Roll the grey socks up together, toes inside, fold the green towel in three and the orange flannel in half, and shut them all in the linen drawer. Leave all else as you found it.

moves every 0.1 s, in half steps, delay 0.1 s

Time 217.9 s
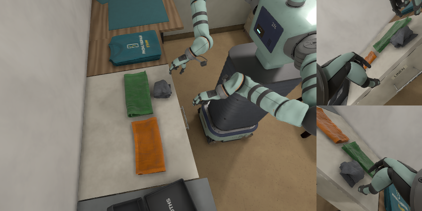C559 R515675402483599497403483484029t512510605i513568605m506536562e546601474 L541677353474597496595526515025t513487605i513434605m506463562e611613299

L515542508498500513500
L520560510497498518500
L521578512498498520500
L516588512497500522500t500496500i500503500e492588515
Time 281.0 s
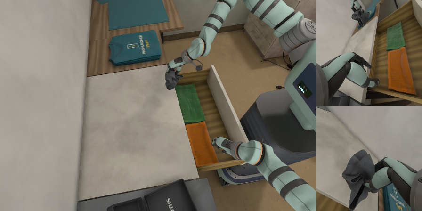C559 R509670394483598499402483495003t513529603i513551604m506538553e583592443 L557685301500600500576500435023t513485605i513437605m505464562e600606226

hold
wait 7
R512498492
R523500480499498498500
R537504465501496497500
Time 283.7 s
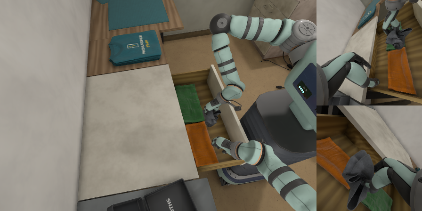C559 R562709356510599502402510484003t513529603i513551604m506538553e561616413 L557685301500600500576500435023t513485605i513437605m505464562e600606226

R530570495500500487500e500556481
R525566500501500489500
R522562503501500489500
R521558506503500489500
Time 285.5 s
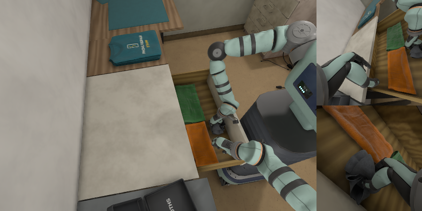C559 R579745356537593506408537485005t513526604i513550604m506538553e564642405 L557685301500600500576501435023t513485605i513437605m505464562e600606226

Rt500476500i499528501m500499505
Ri500529499
Rt500493499i500529498m500500504
Rt500498500i501529497
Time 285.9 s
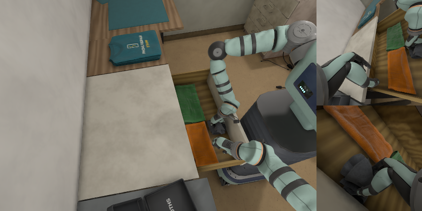C559 R580744356537593506408537485035t513502605i513563605m506537559e564642405 L557685301500600500576501435023t513485605i513437605m505464562e600606226

R498506501i501529496
Ri501529495
Ri501528495
Ri501526495
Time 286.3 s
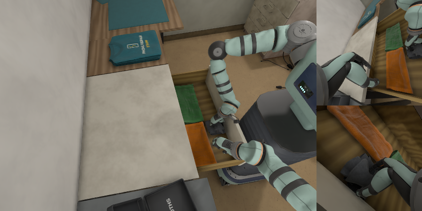C559 R579743356536593506408536485040t513502605i513574604m506536563e564642405 L557685301500600500576501435023t513485605i513437605m505464562e600606226

hold
Ri501523494
hold
R504512505t500495499
R504510505i502520494
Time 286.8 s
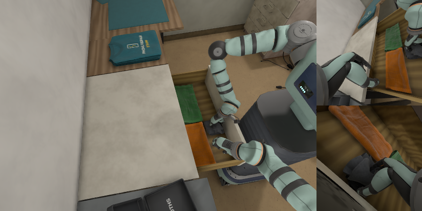C559 R579743356535594506408535484040t512505605i512579605m506537563e564642405 L557685301500600501576501435023t513485605i513437605m505464562e600606226

R504508505t500494499i502518495
R504506505t500493499
R503504503t500492499i502514496
R505504503t500491499i502511497
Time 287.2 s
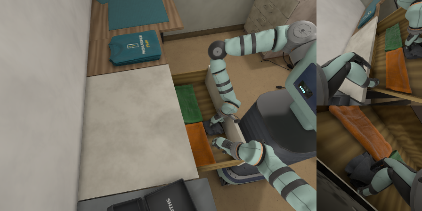C559 R579743356535594506408535484042t513506604i513585604m506537563e564642406 L557685301500600501576501435023t513485605i513437605m505464562e600606226

R505502503t500490499i502508498
R506500505t500489499i501506499
R508498504t500488499i501503499
R507498502t499487499i500501500
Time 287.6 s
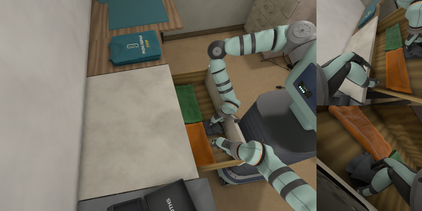C559 R579742356535593506408536485043t514506604i514587604m506537563e564641406 L557685301500600501576501435023t513485605i513437605m505464562e600606226

R507498502i500499500
R507496502t499488498i500498500
R507494502t499488498i500497500
R507492502i500497501
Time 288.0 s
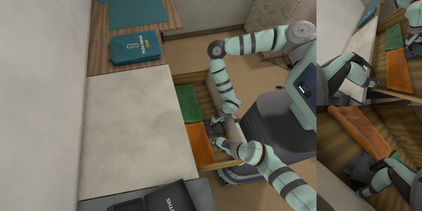C559 R580741356536593506408537485046t513501605i513583604m506537563e563641406 L557685301500600500576501435023t513485605i513437605m505464562e600606226

Rt499491498i499496501
R507494502t499493498i499496501
Rt499494498i499496500
R504494501t500495499i499496500
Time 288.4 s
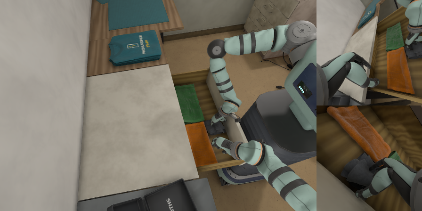C559 R580741356537593506408537485046t513499604i513579605m506537563e563640406 L557685301500600500576501435023t513485605i513437605m505464562e600606226

R500488500501500502500t500497499i500497500
R496482499499500504500t500498499i500498500e494486495
R489472499498500507500t502500499e494480500
R482462497499500511500t500503500i501500500e499484517
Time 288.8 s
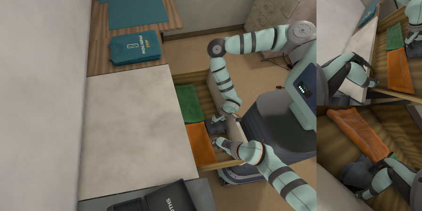C559 R580738356535594506408535485047t513497603i512576605m506537563e563638406 L557685301500600500576501435023t513485605i513437605m505464562e600606225

R478452497499500515500t499504501i500501500e503488529
R477446499497498518500t499504502
R476446503497498522500
R475448508495500525500t500505501i500497500
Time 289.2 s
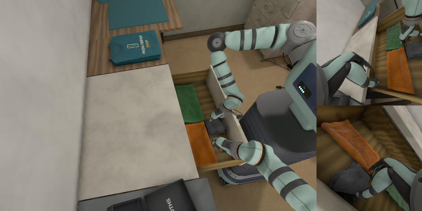C559 R574728356523597504404523483043t512501604i513577605m506537563e563634411 L557685301500600500576501435023t513485605i513437605m505464562e600606226

R478450515495500529500t500510500i500491500e511496541
R482450523495500531500t500511500i500488500e518508551
R481452527494500533500t500510500i500488500e526518557
R482454529494500535500t500509500i500495500e528520556
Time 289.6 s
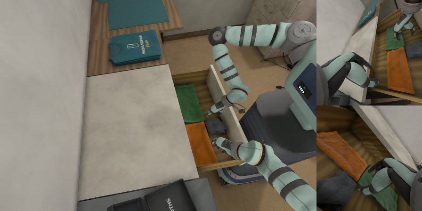C559 R568717359501600500401501483029t513510605i512567605m506537563e565632419 L557685301500600501576501435023t513485605i513437605m505464562e600606225

R482454529494500535500t500503500i500495500e533522557
R481454527494500535500i500495499m500500499e533518552
R484460524495500531500i500498500m499500500e531516545
R488468521496500527500t500501500i500498500e529514537
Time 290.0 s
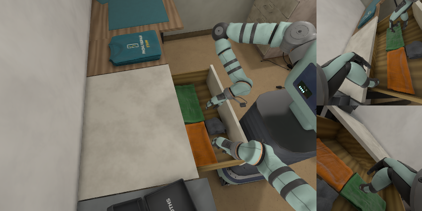C559 R562707365476597496405475483021t513515605i513560605m506537562e571636432 L557685301500600500576501435023t513485605i513437605m505464562e600606226

R490476516496500520500t501507499i501494499m500500499e521510525
R495484510498500513500t500501500i500499500m501500500e511502513
R499492504t500502500i500501500m500500501
Rm500500501
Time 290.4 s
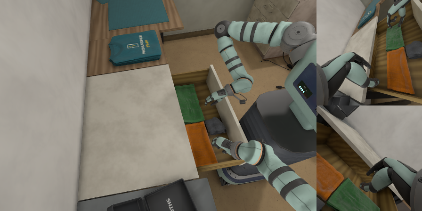C559 R560702368463593494409463484016t513518604i513558605m506536562e576638438 L557685301500600500576501435023t513485605i513437605m505464562e600606226

R502498499
hold
R503498501t500503500i500498500
R506498513499500504500t500506500i500496500
R510496526499500509500
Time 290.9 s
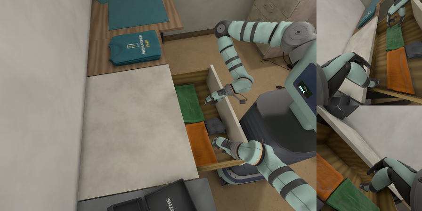C559 R560702368463593494409462484016t513519605i513559605m505536563e576638438 L557685301500600500576501435023t513485605i513437605m505464562e600606226

R516496545496500514500t500505500i500496500e539506542
R523496566496500520500t500504500i500496500
R530496583495500525500t500504500i500496500
R537498591496500528500t500504500i500496500e576492566
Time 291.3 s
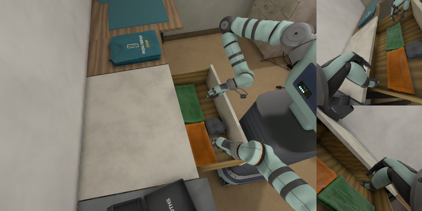C559 R563702380452587492414451485008t513525605i513555605m505536563e584638447 L557685301500600500576501435023t513485605i513437605m505464562e600606226

R547500588496500528500t499505500i500496500e588498564
R557500580496500527500t499505500i500496500e583500551
R569502571497500522500t500505500i501495500e577506536
R578506561496500520500t500505500i500495500e572514528
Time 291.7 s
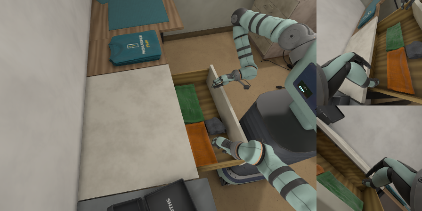C559 R574701399435576489426435487000t512531605i513550605m505536563e602637460 L557685301500600500576501435023t513485605i513437605m505464562e600606226

R582512552497500518500t500505500i500495500e574522523
R578518542499500515500t500504500i500495500e573526519
R565528532498500513500t500502499e567530512
R547538523499500509500t501507498i501493498m500500499e569534505
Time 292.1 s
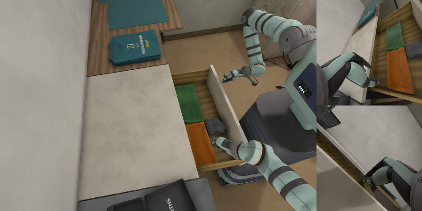C559 R590705409427567487434425488000t513535605i514546606m505536563e618640466 L557685301500600500576500435023t513485605i513437605m505464562e600606226

R530548514t501512496i502488496m500500497e565536500
R517556507501502502500i502489496e550542492
R503554501t501506498i501495498m500500497e532540490
R489546497t501503499i501497499m500500497e517534488
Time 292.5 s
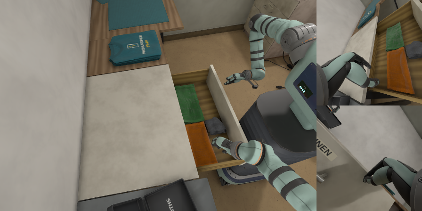C559 R596716412424564487437423489000t512536605i514543605m505536560e632649466 L557685301500600500576501435023t513485605i513437605m505464562e600606226

R473534494t500502499i500499500m500500499
R460522492t500502499i500501500m500500501
R444514488t500504498i500499499m500500502
R431508486i501499499
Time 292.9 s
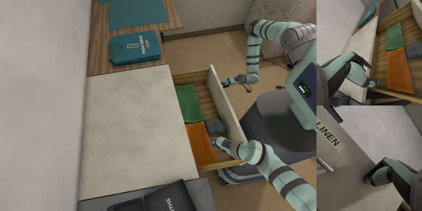C559 R589724411424564487437423489000t512533605i515541605m505536559e632655463 L557685301500600500576500435023t513485605i513437605m505464562e600606226

R415506485t501503499i500503501m500500501
R409506483t501504499i500503501m500500501e450506487
R404504482m500500501e444508482
R402502483t501506498i500501500
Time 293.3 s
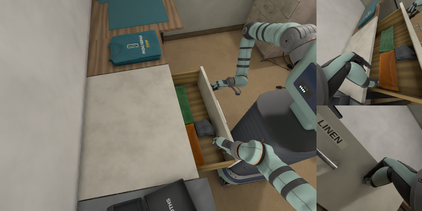C559 R570726408424564487437423489000t512532605i515541605m505536560e624657461 L557685301500600500576500435023t513485605i513437605m505464562e600606226

R402502483
R402502483t501504498i500502500
R402502483i500503501e447508473
R402504483e444508469
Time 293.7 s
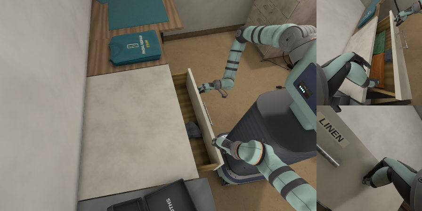C559 R549727404424564487437423489000t512531605i515539604m505536561e614660456 L557685301500600500576501435023t513485605i513437605m505464562e600606226

R405504484t501506498i500503500e448508468
R407502484t500506498i500502500m500500499e454510466
R417500484i500501500m500500498e464512467
R431500486i500502500
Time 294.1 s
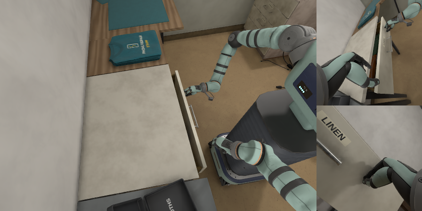C559 R528729401424564487437423489000t511531604i516539604m505536561e603662449 L557685301500600500576500435023t513485605i513437605m505464562e600606226

R446498490m500500498
R458498492i500503500
R469496495i500503500
R476496497
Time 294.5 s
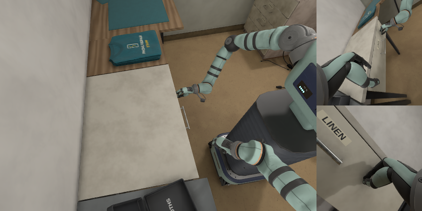C559 R517729399424564487437423489000t511531604i516539604m505536558e597664444 L557685301500600500576501435023t513485605i513437605m505464562e600606226

R484496497t501505498
R491498497i500504500
Ri500504500
Ri500504500m500500499
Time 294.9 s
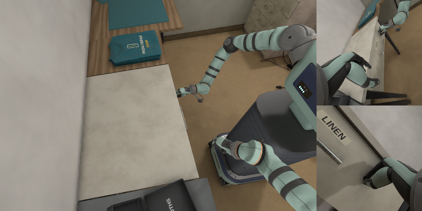C559 R514729398424564487437423489000t511531604i516538604m505536558e596664442 L557685301500600500576501435023t513485605i513437605m505464562e600606226

Ri500504500
Ri501505500
R500496500t501505499i501505501
R507494502t501497500i500511502m500500501
R520488502t500483501i498523504m500500503
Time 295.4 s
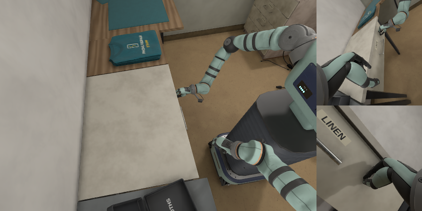C559 R514729398424564487437423489000t511532604i516539604m505536557e595664442 L557685301500600500576500435023t513485605i513437605m505464562e600606226

R537480505t500474500i499530502m500500505
R551474507500500500500t500478500i499527500
R564466509499500498500t501488499i498516498e523470539
R568456510501500496500i498505499
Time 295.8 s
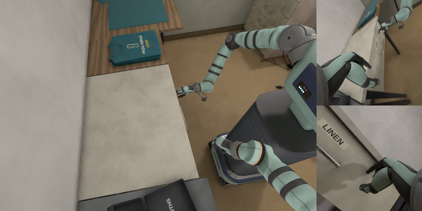C559 R520726399425564487436424489027t511512604i515567607m505536562e599661447 L557685301500600500576500435023t513485605i513437605m505464562e600606226

R564444511501500491500t501500500i498499500
R557432509503500484500
R551418507505498477500t500501501i499498500
R544408507504498472500t500501500e508390539
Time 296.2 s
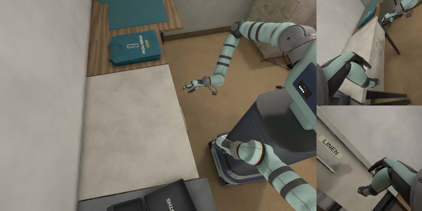C559 R534714402430570489431429488033t512508604i513571606m505536562e605649458 L557685301500600500576500435023t513485605i513437605m505464562e600606226

R537412505504500472500t500501500i500498499e505390528
R532426502505500475500t500501500i500499500
R523444501503500482500t500501500i500499500
R515462501502500487500t500501500i500499500
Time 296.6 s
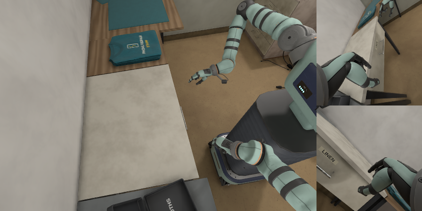C559 R543697403446583491418445486031t512509604i513569605m505536562e607627465 L557685301500600500576500435023t513485605i513437605m505464562e600606226

R509480501
hold
Rt500501500
hold
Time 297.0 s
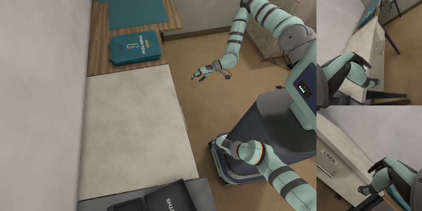C559 R545692404451587492415450486030t512510604i513568605m505536562e609621465 L557685301500600500576500435023t513485605i513437605m505464562e600606226

hold
hold
R501496497
hold
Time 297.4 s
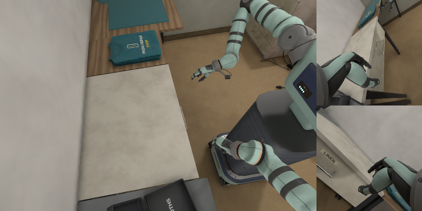C559 R545692404451587492415450486029t512510604i513568605m505536562e609621465 L557685301500600500576500435023t513485605i513437605m505464562e600606226

hold
hold
hold
hold
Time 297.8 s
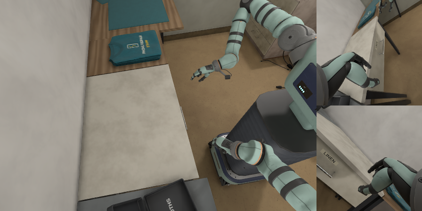C559 R545692403451587492415450486029t512510604i513568605m505536562e609621465 L557685301500600500576500435023t513485605i513437605m505464562e600606226

done
